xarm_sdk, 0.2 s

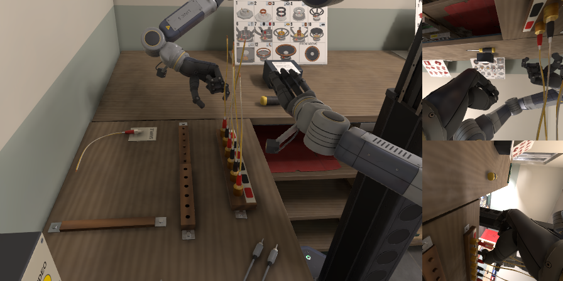R 323 -243 90, -27 76 -59, -94 -34 0, 41, tips 16 6 121, 16 81 115, 6 43 74, -10 40 66, -22 39 59. L 197 -151 195, 34 -82 46, 48 57 66, 0, tips 15 -41 123, 22 -51 126, 4 -50 125, -12 -51 122, -27 -53 109. Base. Camera 466 542 493, -14 -82 -56, -99 15 3
right.set_servo_cartesian([322.7, -243.1, 90.3, 179.7, 53.7, -70.6])
right.set_gripper_position(364)
right.move_thumb(15.7, 6.1, 121.4)
right.move_index(15.6, 81.0, 115.1)
right.move_middle(6.5, 43.3, 73.8)
right.move_ring(-9.6, 40.0, 66.2)
right.move_little(-21.7, 39.1, 59.1)
left.set_servo_cartesian([196.8, -151.3, 195.4, 55.2, 36.0, 0.1])
left.set_gripper_position(0)
left.move_thumb(14.6, -41.3, 123.5)
left.move_index(21.5, -50.9, 125.7)
left.move_middle(4.5, -49.7, 124.6)
left.move_ring(-12.3, -51.1, 121.7)
left.move_little(-27.4, -52.9, 109.4)
base.move(0.0, 0.0, 0.0)

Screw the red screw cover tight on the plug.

right.set_servo_cartesian([322.5, -233.8, 85.9, 178.8, 54.8, -66.8])
right.set_gripper_position(244)
right.move_thumb(15.6, 15.2, 107.9)
right.move_index(16.6, 72.0, 108.1)
right.move_middle(6.5, 43.5, 73.0)
right.move_ring(-9.6, 40.0, 66.3)
right.move_little(-21.7, 39.2, 58.4)
left.set_servo_cartesian([196.7, -151.3, 195.4, 55.1, 36.0, 0.0])
left.move_thumb(14.7, -43.6, 122.9)
left.move_index(20.7, -47.7, 124.7)
left.move_middle(4.5, -49.2, 124.4)
left.move_ring(-12.3, -51.3, 121.7)
left.move_little(-27.1, -53.0, 109.3)
